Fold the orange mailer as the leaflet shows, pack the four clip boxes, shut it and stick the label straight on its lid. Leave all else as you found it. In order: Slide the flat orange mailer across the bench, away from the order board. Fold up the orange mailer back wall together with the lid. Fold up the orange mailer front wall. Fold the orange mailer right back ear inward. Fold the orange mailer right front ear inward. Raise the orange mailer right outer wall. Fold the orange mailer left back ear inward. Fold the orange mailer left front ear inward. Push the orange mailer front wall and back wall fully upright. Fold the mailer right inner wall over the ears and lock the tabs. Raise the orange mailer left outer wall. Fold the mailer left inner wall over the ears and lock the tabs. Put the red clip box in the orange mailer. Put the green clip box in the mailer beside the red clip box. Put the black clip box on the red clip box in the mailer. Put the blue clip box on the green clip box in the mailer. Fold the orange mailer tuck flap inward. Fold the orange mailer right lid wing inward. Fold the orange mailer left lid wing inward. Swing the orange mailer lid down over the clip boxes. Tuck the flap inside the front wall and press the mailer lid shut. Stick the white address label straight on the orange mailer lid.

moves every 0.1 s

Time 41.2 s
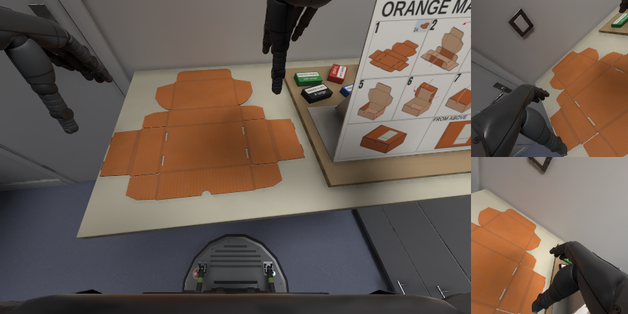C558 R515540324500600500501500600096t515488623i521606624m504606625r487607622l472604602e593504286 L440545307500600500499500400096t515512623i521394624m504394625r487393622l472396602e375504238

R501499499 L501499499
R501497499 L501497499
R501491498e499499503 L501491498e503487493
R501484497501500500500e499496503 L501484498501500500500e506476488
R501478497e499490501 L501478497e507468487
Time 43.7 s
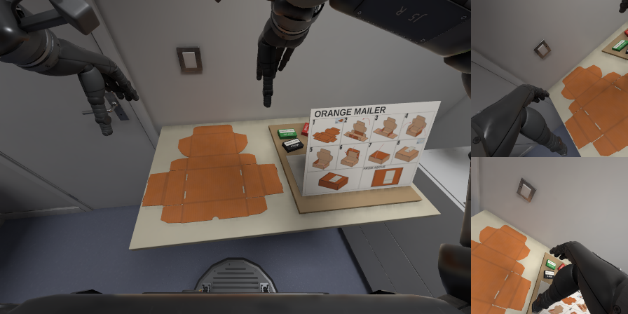C549 R516545342500600499501501600096t515488623i521606624m504606625r487607622l472604602e591519303 L440550326500600499499499400096t515512623i521394624m504394625r487393622l472396602e384494245

hold
hold
hold
B495501501
B485504504
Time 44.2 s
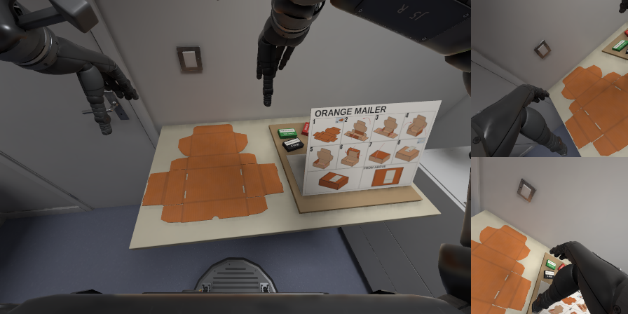C549 R516545342500600499501501600096t515488623i521606624m504606625r487607622l472604602e590519303 L440550326500600499499499400096t515512623i521394624m504394625r487393622l472396602e384494244

B472508508
L499497493501500500500 B461511512
B451513515
B444515517
B442516517
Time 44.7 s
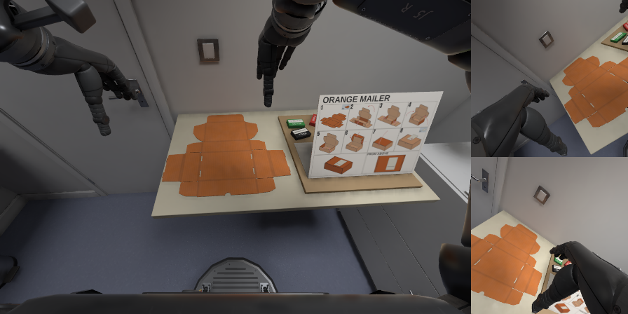C549 R516545341500600500501500600096t515488623i521606624m504606625r487607622l472604602e592519306 L440549325500600500499500400096t515512623i521394624m504394625r487393622l472396602e385494248

B442515517
B445514516
B450513515
B459511512
B469508509
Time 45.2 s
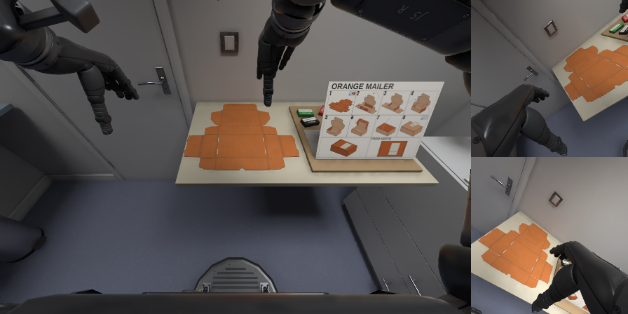C549 R516545342500600500501500600096t515488623i521606624m504606625r487607622l472604602e592519306 L440549326500600500499500400096t515512623i521394624m504394625r487393622l472396602e386494249

B481505506
hold
hold
R502501505
hold
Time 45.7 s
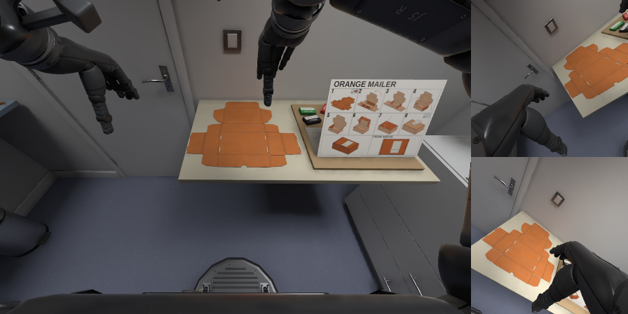C549 R516546343500600499501501600096t515488623i521606624m504606625r487607622l472604602e590519303 L440550326500600499499499400096t515512623i521394624m504394625r487393622l472396602e385494245

hold
hold
hold
hold
hold
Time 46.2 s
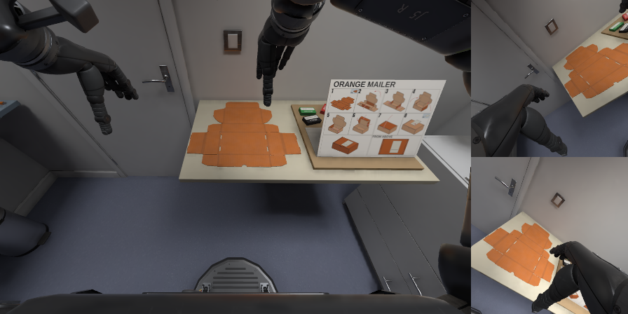C549 R516545342500600500501500600096t515488623i521606624m504606625r487607622l472604602e591519304 L440549326500600500499500400096t515512623i521394624m504394625r487393622l472396602e385494245

hold
hold
L498497500501499499500
L495495502501499498500
L491494504502498496500
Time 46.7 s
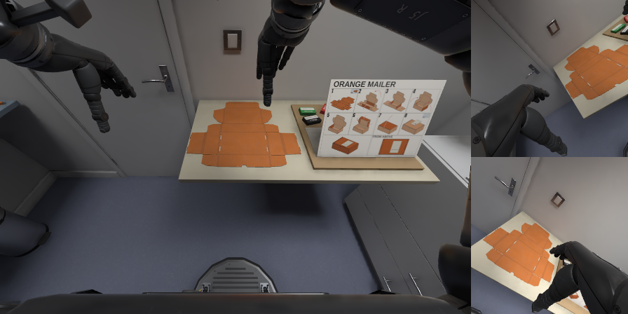C549 R516545342500600500501500600096t515488623i521606624m504606625r487607622l472604602e590519304 L438548327502600501500501400096t515512623i521394624m504394625r487393622l472396602e383495244

L487493507503497495500
L482492509504496493500
L479491510504495492500
L475491511504494491500
L472492511505494490500
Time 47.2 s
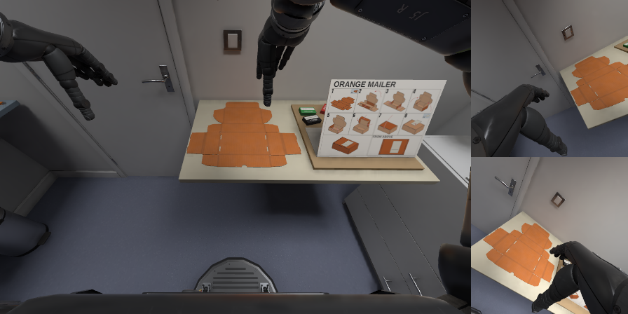C549 R516545342500600500501500600096t515488623i521606624m504606625r487607622l472604602e590519303 L429545332514599507508506401096t515512623i521394624m504394625r487393622l472396602e376504241

L469494512505494489500
L466498513505494488500
L464502514505493487500
L463507515504493486500
L464513516503494485500
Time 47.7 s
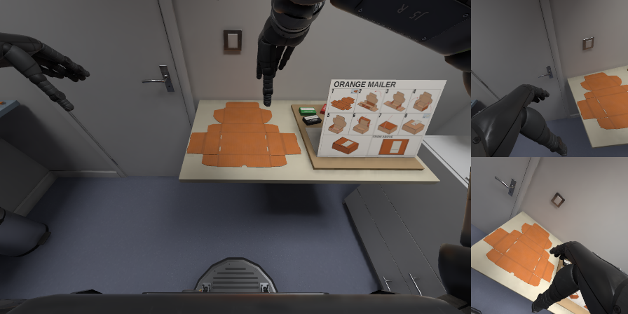C549 R516545342500600500501500600096t515488623i521606624m504606625r487607622l472604602e591519304 L410546340538591519523511403096t515512623i521394624m504394625r487393622l472396602e366525239

L468519517503494485500
L472525519502494485500
L478532521501496485500
L484538523500497486500e500556516
L491543525500498488500e505560522
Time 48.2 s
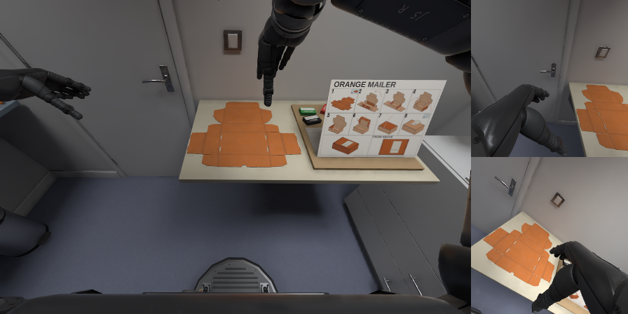C549 R516545342500600500501500600096t515488623i521606624m504606625r487607622l472604602e591519303 L398562352559577525533505406096t515512623i521394624m504394625r487393622l472396602e362554244

L498547526499500493500e510556526
L503553525496502500500e516554530
L508553523495504506500e521550534
L515552522494506510500e525545536
L522550522493507512500e529539538
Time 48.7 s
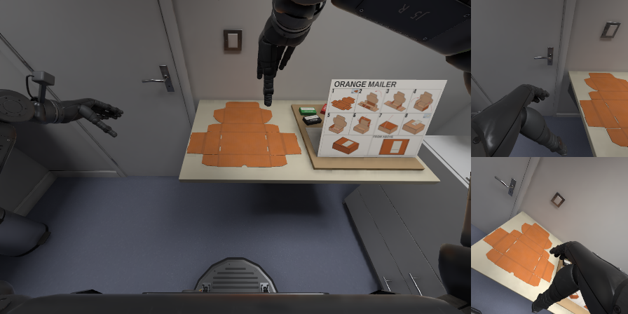C549 R516545342500600500501500600096t515488623i521606624m504606625r487607622l472604602e591519303 L401587363558580516527499404096t515512623i521394624m504394625r487393622l472396602e371581261

L529544522493508512500e533533539
L535540520493510512500e536528539
L541535519493511513500e539524539
L544527517493511513500e540518538
L547521515494512513500e542513537
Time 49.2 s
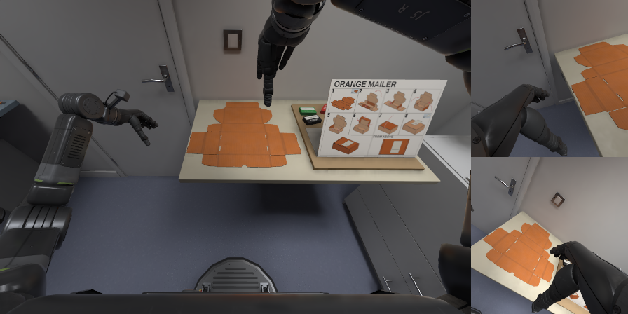C549 R516545342500600500501500600096t515488623i521606624m504606625r487607622l472604602e591519303 L418608373540592495511490401096t515512623i521394624m504394625r487393622l472396602e390596281

L547515513495512513500e542508534
L546509510495511513500e541504531
L544504508495511512500e539501528
L542501506496510511500e537499525
L538497504497509510500e534497520
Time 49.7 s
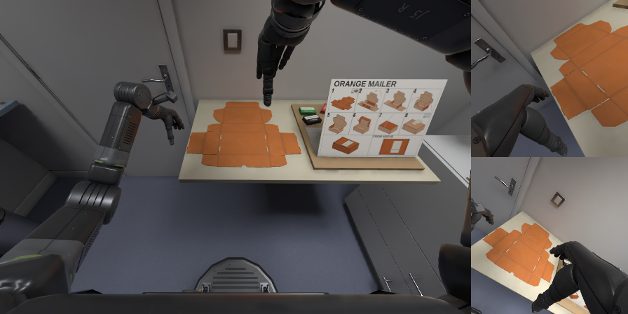C549 R516545342500600500501500600096t515488623i521606624m504606625r487607622l472604602e590519303 L442613378514597480492481402096t515512623i521394624m504394625r487393622l472396602e411598296

L534495502498509510500e531496517
L531494501498508509500e528495514
L526495500499506507500e523495512
L520494500499505506500e519495509
L515495499499504505500e514496507
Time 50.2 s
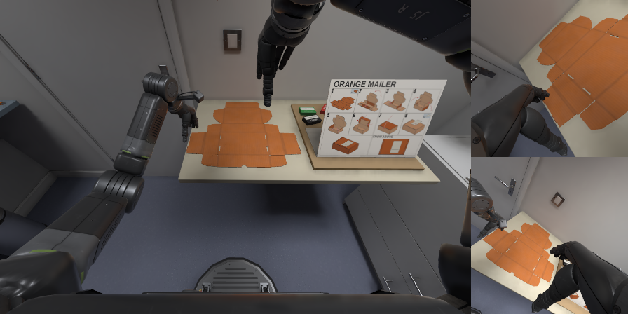C549 R516545342500600500501500600096t515488623i521606624m504606625r487607622l472604602e590519303 L454611379499597477484477404096t515512623i521394624m504394625r487393622l472396602e425595303

L510495499e510497504
L505497499500501501500
hold
hold
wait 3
L500498498
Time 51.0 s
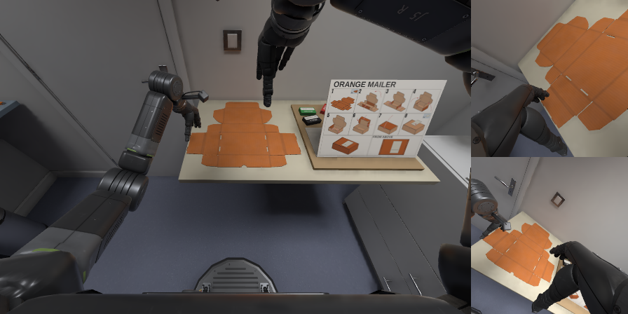C549 R516545342500600500501500600096t515488623i521606624m504606625r487607622l472604602e590519303 L457611379496597476482476405096t515512623i521394624m504394625r487393622l472396602e427595304

L500497497
hold
hold
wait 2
R498500498500500501500
R495502498498500503500
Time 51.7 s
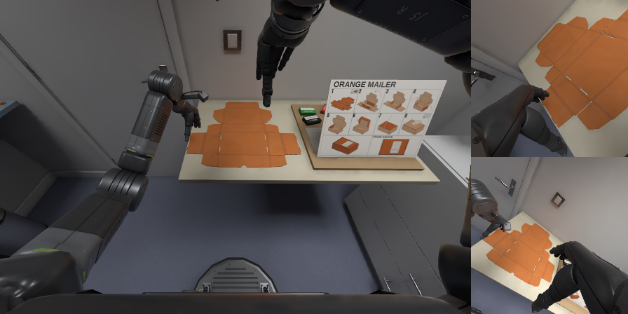C549 R515545342499600500501500600096t515488623i521606624m504606625r487607622l472604602e590519303 L457610378496597476482476405096t515512623i521394624m504394625r487393622l472396602e427595304

R491505497497500506500
R487507496495501510500e501506502
R482509494494501513500e502507502
R479511493492501516500e501510503 L500499499
R475512491489502518500e500513505
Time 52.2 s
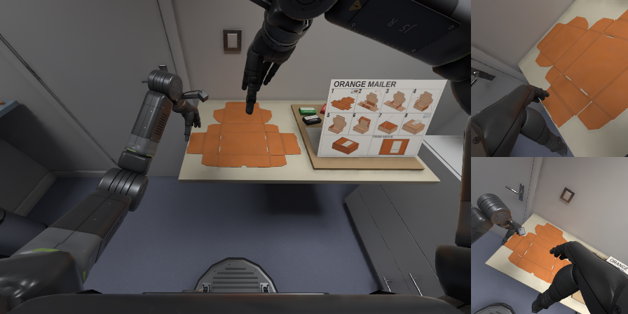C549 R507550339481598490501510599096t515488623i521606624m504606625r487607622l472604602e591522304 L457610378496597476482476405096t515512623i521394624m504394625r487393622l472396602e427595304

R471511490486504521500e501514505
R468509488484505524500e502516505
R467507487482506526500e502518505
R466503486478508528500e502520505
R466498486474510530500e502523505
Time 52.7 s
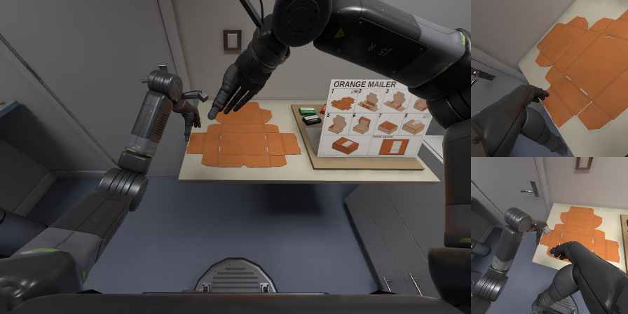C549 R486553332435568465499545589096t515488623i521606624m504606625r487607622l472604602e591531307 L457610378496597476482476405096t515512623i521394624m504394625r487393622l472396602e427595304

R466494487470512531500e503523504
R469489490467513532500e504525503
R473484495463515532500e503527503
R478480501458517533500e503528502
R483479508455518533500e503530501
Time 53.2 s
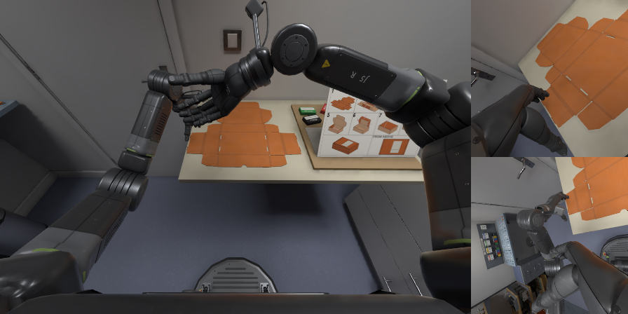C549 R470543330406493467478586546096t515488623i521606624m504606625r487607622l472604602e592544309 L457610378496597476482476405096t515512623i521394624m504394625r487393622l472396602e427595304

R488480512451517532500e503530500
R492484511448515530500
R495488506447513526500
R497494502445510524500
R500494503445507524500
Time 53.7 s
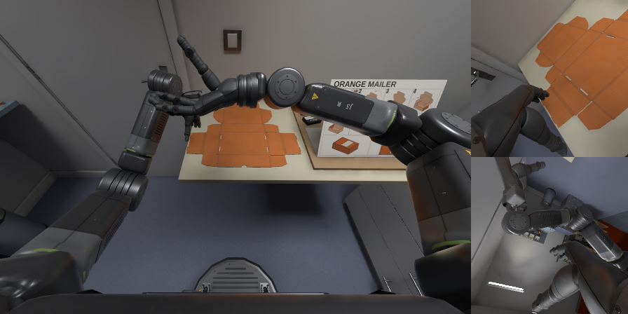C549 R468535337422443526437573472096t515488623i521606624m504606625r487607622l472604602e593556308 L457610378496597476482476405096t515512623i521394624m504394625r487393622l472396602e427595304

R506488512446507528500
R515474526451510533500
R525465538457513536500e494520500
R533465544461514538500e494516500
R540472545463513539500e493515500
